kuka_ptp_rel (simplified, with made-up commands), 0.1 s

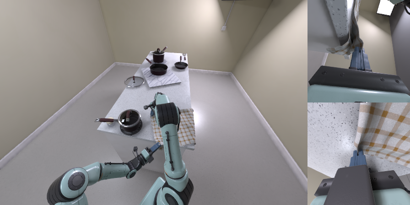R joints -2 24 -50 91 27 48 45, 392 -473 946, 28 5 -96, -93 25 -26, 3. L joints -22 66 18 119 -63 -56 -103, 187 -307 933, -14 -99 1, 0 1 100, 2. Torso joints 332. Camera 10 -61 1623, 48 -54 -69, -75 -67 0

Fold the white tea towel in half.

R: PTP_REL {A1 2.51, A2 3.32, A3 0.64, A4 -5.19, A5 0.42, A6 5.46, A7 1.38}
R: GRIP(5.2)
L: PTP_REL {A1 -0.07, A2 0.05, A3 0.03, A4 -0.29, A5 -0.06, A6 0.13, A7 0.21}
L: GRIP(0.2)
